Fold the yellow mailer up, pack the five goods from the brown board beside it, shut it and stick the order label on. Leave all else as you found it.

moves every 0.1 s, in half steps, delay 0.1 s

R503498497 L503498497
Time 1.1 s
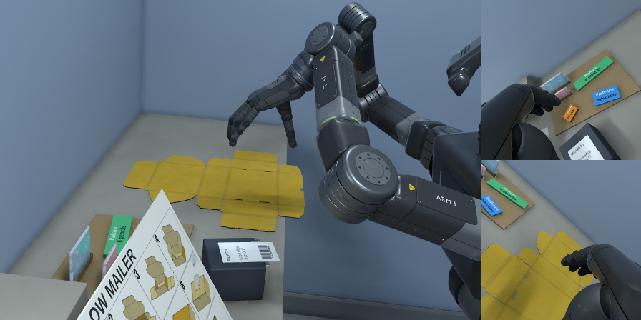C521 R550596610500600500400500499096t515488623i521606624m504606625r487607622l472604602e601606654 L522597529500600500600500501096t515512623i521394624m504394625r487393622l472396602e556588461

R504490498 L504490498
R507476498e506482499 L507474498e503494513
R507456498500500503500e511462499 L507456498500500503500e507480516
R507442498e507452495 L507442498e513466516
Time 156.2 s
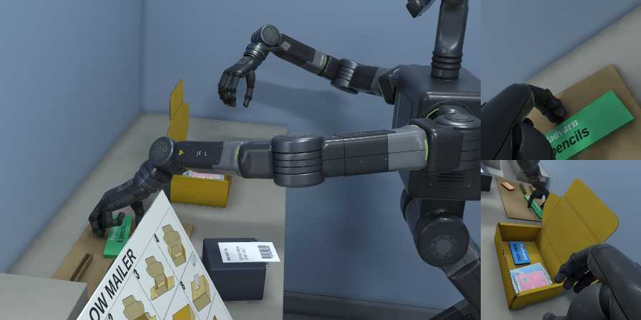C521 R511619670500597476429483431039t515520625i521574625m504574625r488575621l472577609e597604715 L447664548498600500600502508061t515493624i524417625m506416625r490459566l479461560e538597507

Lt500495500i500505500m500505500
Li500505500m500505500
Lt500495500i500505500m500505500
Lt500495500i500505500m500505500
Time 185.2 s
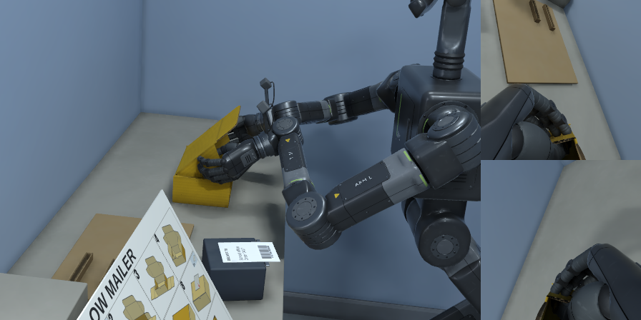C521 R493638653411527465476536590002t514542621i521555624m504563625r487565621l473564610e591628704 L490639602415527545534463587002t514459622i521446623m504438626r488436621l473433609e553641532

hold
Rt504514494i500495498m500495498r500498500
Rt501502499i500499500m500499500r500499500l500499500
Rt500499500i500501500m500501500r500501500l500501500
Rt500499500i500502500m500502500r500502500l500502500
Rt500499500i500502500m500503500r500503500l500503500 L497506500
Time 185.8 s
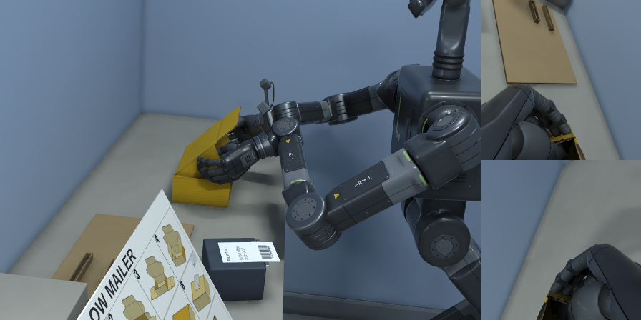C521 R493639653411528464476537590004t515540622i521557624m504563625r487566622l473564610e591628704 L490639602415527545534463587002t515459622i520446623m504438626r488436621l473433609e553641532

Rt500498500i500502500m500503500r500503500l499504500
Rt500489501i500509501m500507500r500508500l499505500
Rt500486502i500513501m500507500r500508500l497511500
Rt500487502i500512501m500504500r500505500l498511500 Lt507477489i500507498m500510496l500501500
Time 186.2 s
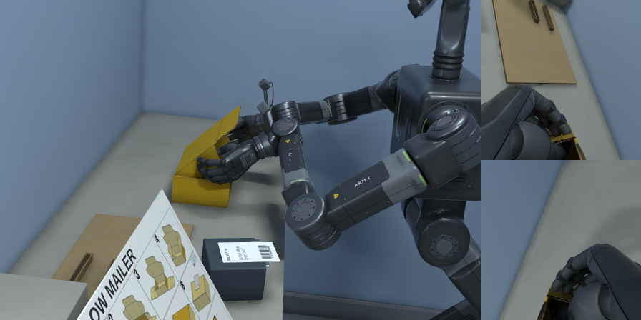C521 R492639652411528464475538589016t515535622i521563624m504569625r487572622l475567609e591628704 L490639602415527545534463587002t515459622i520446623m504438626r488436621l473433609e553641532

Rt500492502i500505501r500501500l497508500
Rt500496501r500497500l497507499
Rt501498500r500496500l496504499
Rt501499500
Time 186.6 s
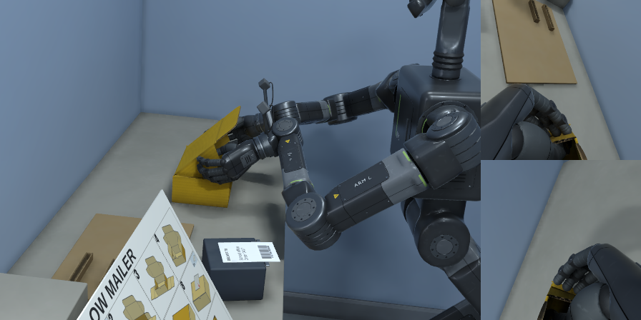C521 R492639652411528464475538589032t514524624i521571626m504571625r487574622l474576609e591628704 L490639602415527545534463587002t515459622i521446624m504438626r488436621l473434609e553641532

Rl497501500
R514494499505498504500t500498500i500501500r500501500l498501500e515506504
R548488498514492511500r500501500e548516513
R578476509526488516500t501497500i500502500m500501500r500502500l501497501e579516523
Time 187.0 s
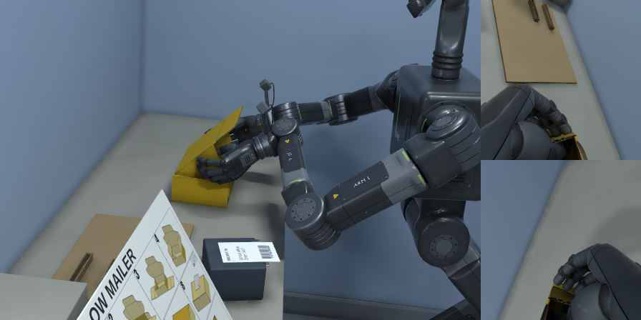C521 R494639652411527463474536590033t515523624i521571626m504571625r487572622l470579608e592628704 L489639602415527545534463586002t516459622i521446624m504439625r488437621l473434609e553641532

R580464531537488512500l502496501e589496533
R564454554546488506500t500498500i500502500m500503500r500502500l502498501e585470541
R540454571556488501500e576440546
R517456568556482494500t500497500i500504500m500504500r500504500l501503500
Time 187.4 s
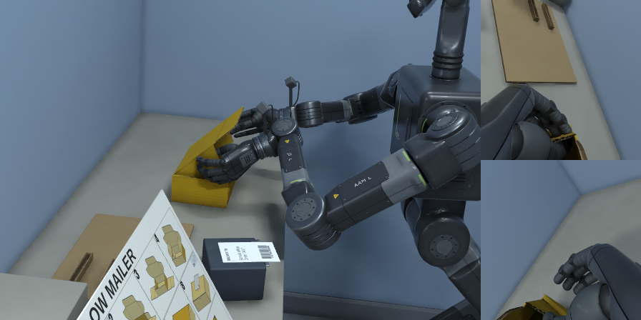C521 R508632660413532463464509593037t515520624i521573626m504573625r487574622l472576609e608627710 L489639602415527545534463586002t516459622i521446624m504439625r488437621l473434609e553641532

R493456543548474479500t500497500
R475458518538468466500t500496500i500504500m500503500r500504500l500503500
R465456502534466461500t500496500i500503500m500503500r500503500l500503500
R461454497536464459500t500496500i500503500m500503500r500503500l500503500
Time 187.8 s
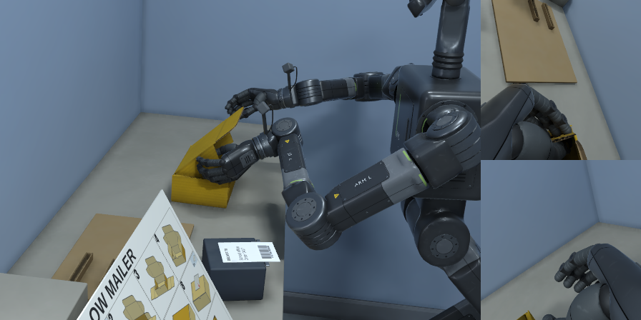C521 R507625668427556462447488584045t515517624i521577626m504577625r487578622l473579609e614611717 L489639602415527545534463586002t516459622i521446624m504439625r488437621l473434609e553641532

R459454493534464458500t500496500i500504500m500504500r500504500l500504500
R459456490534464458500
R460460486534464458500t500495500i500505500m500505500r500505500l500504500
R464462478536462462500t500497500i500503500m500503500r500503500
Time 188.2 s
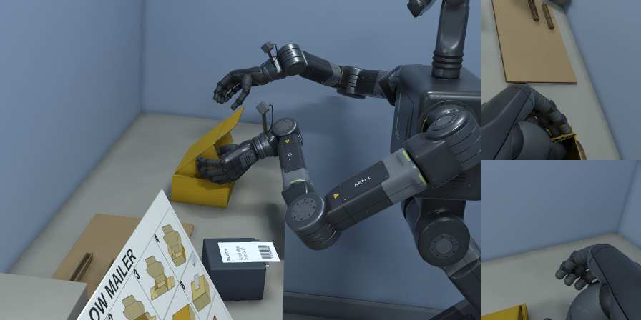C521 R500618667456582464425489565053t515513624i521581626m504581626r487582622l473584609e601608715 L489639602415527545534463586002t516459622i521446624m504439625r488437621l473434609e553641532

R465464467535460469500t500493500i500506500m500507500r500506500l500506499
R469468446531456481500t500497500i500502500m500503500r500502500l500503500
R474476417525450497500t500492500i500507500m500507500r500507500l500506499 Lt506476488i499506498l500501500
R479482393522446510500t500497500i500503500m500502500r500503500l500501500
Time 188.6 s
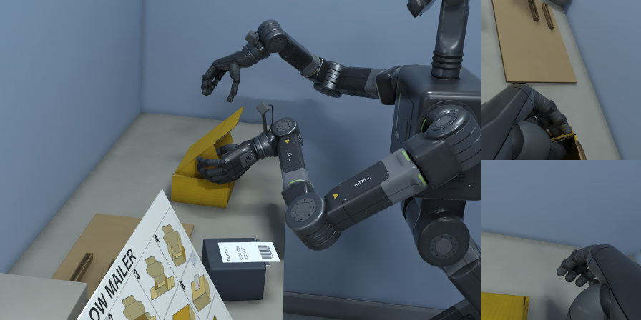C521 R494612660482595475408493538064t515507624i521586626m504587626r487587622l473590609e582605707 L489639602415527545534463586002t516459622i521446624m504439625r488437621l473434609e553641532

R482486382520444516500t500492500i500508500m500507500r500508500l500506498
R485486382517444517500t500497500i500503500m500503500r500503500l500503499
R487492386516446515500t500492500i500508500m500508500r500508500l499507497e458500463
R495500401513454516500t500489500i500509500m500511500r500511500l500508496
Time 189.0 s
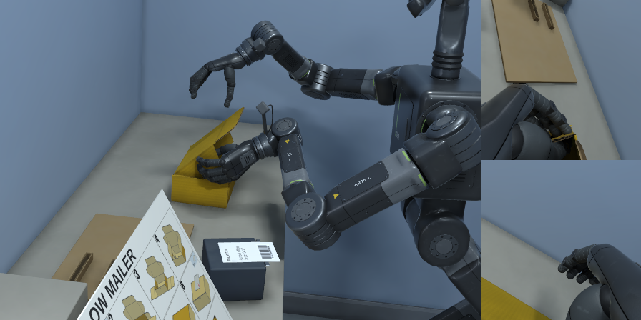C521 R490609637481596481402481499077t515501624i521593626m504593626r487593622l473594608e571606699 L489639602415527545534463586002t516459622i521445624m504439625r488437621l473435609e553641532

R515516437508472509500t501488498i499509499m500513499
R529526474t501492498i500508498r501508500l500507496
R521520496m500504500l499506497
R508506499i500503499l499506497
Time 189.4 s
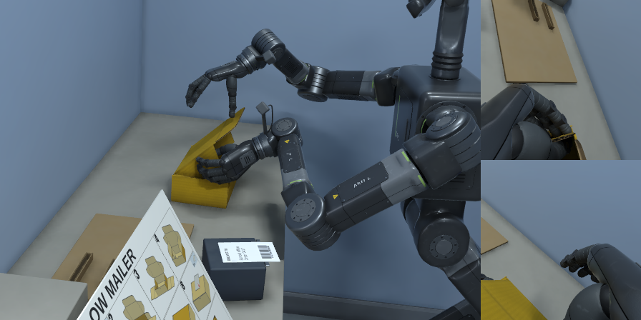C521 R493613627479596483405476481096t515489623i521604625m504605625r487605622l473599605e568607696 L489639602415527545534463586002t516458622i521445624m504439625r488437621l474435609e553641532

Rr500501500
Rl499502499
Rt499498500
hold
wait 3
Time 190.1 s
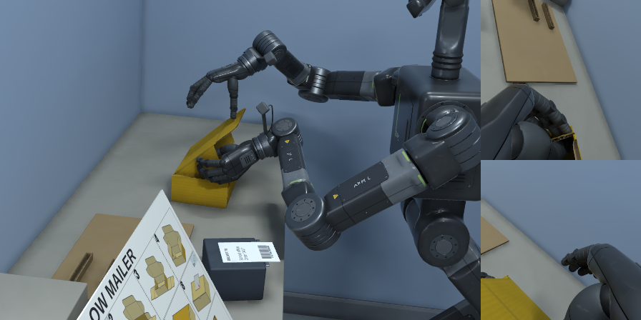C521 R493613627479596482405476481096t515488623i521606624m504606626r488607622l472604602e569608696 L489639602415527545534463586002t516458622i521445624m504439626r488437621l474435609e553641532

Rt499498499
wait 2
Rt500499499 Lt505477488i500507497m500510495r499502500l498500500
hold
Rt500500499
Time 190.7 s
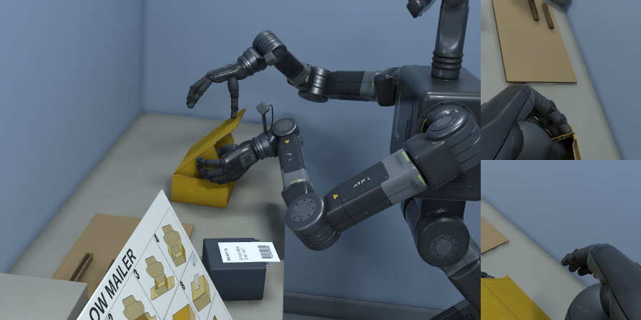C521 R493613627479596482405476481096t515488622i521606624m504606626r488607622l472604602e569608696 L489639602415527545534463586002t516458622i521445624m504439625r487437622l474435609e553641532

Rt501501500
Rt501502501 Li499507498r500503499l499501500
hold
Rt500501501
Rt499499500
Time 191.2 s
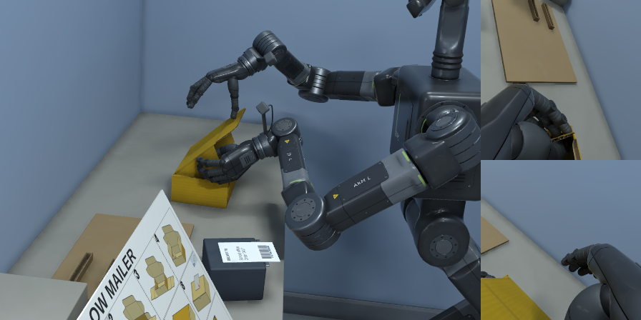C521 R493613627479596482405476481096t516489623i521606624m504606626r488607622l472604602e569608696 L489639602415527545534463586002t516458622i521445624m504439625r487437622l473436609e553641532

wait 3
Rt500499500
hold
hold
Rt500498499
hold
hold
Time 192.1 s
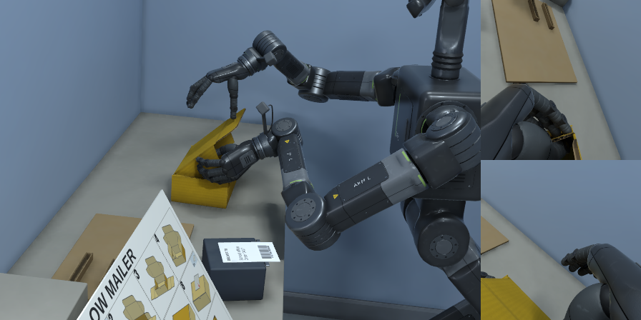C521 R493613627479596482405476481096t515489623i521606624m504606626r488607622l472604602e569608696 L489639602415527545534463586002t516458622i521445624m504439625r487437622l473436609e553641532

Lt504476487r501503499
hold
Rt501500500
Rt500501500
Rt501502500
Rt500501501
Rt500499500
hold
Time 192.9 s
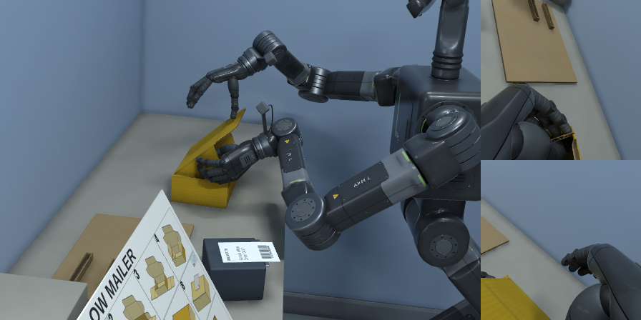C521 R493613627479596482405476481096t516489623i521606624m504606626r488607622l472604602e569608696 L489639602415527545534463586002t516458622i521445624m504439625r488437621l473436609e553641532

hold
hold
hold
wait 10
R505498497500504500500 Lt503481491i500506498m501508496r500502500
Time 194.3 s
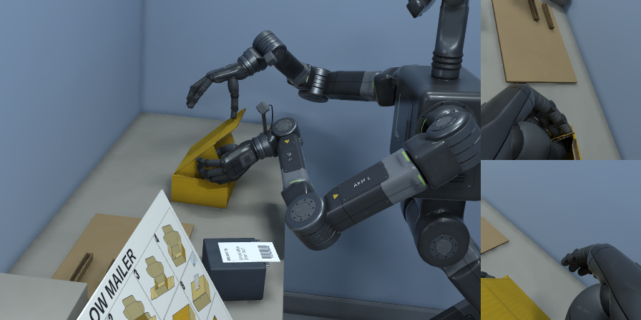C521 R493613627479596482405476481096t515488623i521606624m504606626r488607622l472604602e569608696 L489639602415527545534463586002t516458622i521445624m504439625r488437621l473436609e553641532

R507498495500506500500 Lt501492497i500502499m500503499r500501500
R508498493500508500500 Lt500501500i500499500m500499500r500499500
R508498493500508500500t500499500 Lt500501500l500498500
R509498495500508500500 Lt500502500i500498500m500497500r500498500l499497500
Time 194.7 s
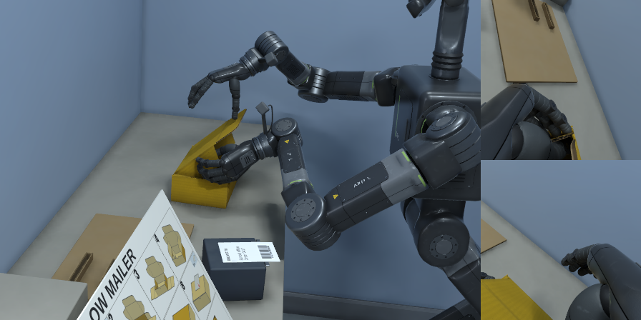C521 R494613626479596483404476486096t515489623i521606624m504606626r488607622l472604602e568608696 L489639602415528546534463586004t515460622i521444624m504439625r488436622l474437608e553641532

R509498495500508500500 L504500498500502500500t500500499m500499500r500499500l499498500
R507498495 L520500491494514508500t500502500i500497500m500497500r500497500l498496500e517522473
L542496483487526516500t500511501i500489501m500492500r500491500l498492501e537542451
L566480476485524516500t500516502i500487501m500491500r500489499l498489501e551552462
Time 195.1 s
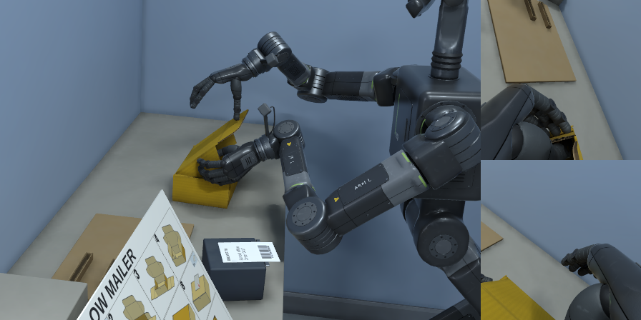C521 R495613626478596484403476490096t515488623i521606624m504606626r488607622l472604602e568608696 L492640602418527550540466585008t515462622i521442624m504436625r488434622l474434608e554643530

R505498497 L575460471481514511500t500509502i500495501m500499500r500498500l498493501e548546485
R513512497503502500500 L556456447467508509500t500508501i500495500m500498500r500498500l499494500e521518468
R520526498504506498500t501499499 L527460422451512509500i500497500e504498434
R524534496504508495500 L500464418445520504500t500508500i500492500m500493500r500495500l500495500e502488422
